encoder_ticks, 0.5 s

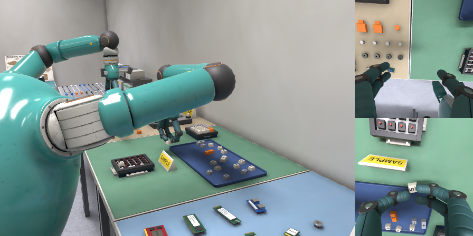R joints 123 56 -81 103 100 -86 -2, 502 -86 55, 0 -1 -100, 25 97 -1, 8, tips 0 -15 129, 12 12 131, -12 9 129. L joints 130 75 -73 108 -69 99 -49, 473 186 172, 0 0 -100, -41 -91 0, 97, tips 0 58 145, 12 -57 146, -12 -57 147. Torso joints 342. Base. Camera -238 -799 417, 71 65 -26, 67 -74 -3
3450,2687,1125,3216,3185,1064,2021,8,0,-15,129,12,12,131,-12,9,129,3523,2899,1218,3282,1265,3172,1487,97,0,58,145,12,-57,146,-12,-57,147,342,0,0,2048

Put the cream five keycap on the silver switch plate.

3450,2674,1166,3450,3190,1067,1657,0,0,-12,128,12,8,130,-12,8,129,3520,2899,1216,3283,1264,3169,1487,98,0,58,146,12,-57,146,-12,-57,147,344,0,0,2048
